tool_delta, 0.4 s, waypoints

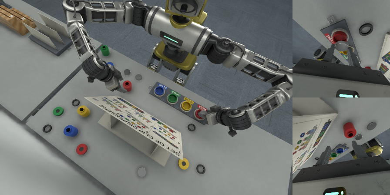R -99 610 342, 41 90 14, -32 0 95, 66. L 334 664 211, -16 90 40, -93 0 -36, 40. Base. Camera 744, 4 91 41, 100 -4 0

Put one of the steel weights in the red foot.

R500500500 L493492511502500505490
